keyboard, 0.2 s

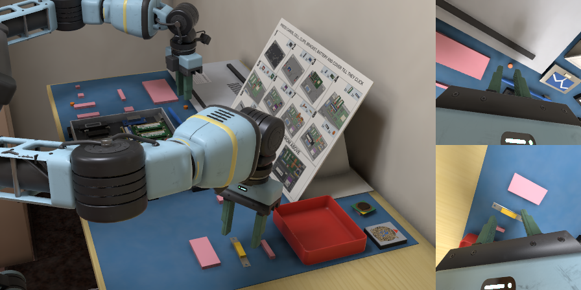R 48 691 870, -11 99 -9, -84 -5 54, 52. L -86 688 1476, 0 100 1, 58 1 -82, 24. Base. Camera 734, 0 50 87, 100 -1 0

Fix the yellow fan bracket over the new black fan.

R> a1 r1 i3 q17 l1 x14
